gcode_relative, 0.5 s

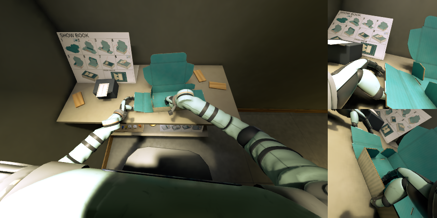R 439 9 17, -8 -1 -100, 80 59 -7, 46, tips 13 12 105, 17 70 105, 3 73 104. L 452 228 15, 55 -66 -51, -81 -58 -12, 50, tips 13 -9 105, 18 -71 105, 3 -71 105. Base. Head 6 56. Camera 107 9 603, 47 5 -88, 10 -100 -1

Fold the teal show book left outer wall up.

T1 G91 G1 X0.0 Y0.0 Z0.0 A0.0 B0.0 C0.0 S41.4
T1 M100 (thumb) -0.6 -8.6 -0.2
T1 M100 (index) -0.1 3.2 -0.1
T1 M100 (middle) 0.0 -1.6 0.4
T2 G91 G1 X5.1 Y-25.4 Z0.2 A0.0 B0.0 C0.0 S50.1
T2 M100 (thumb) 0.0 -0.3 -1.1
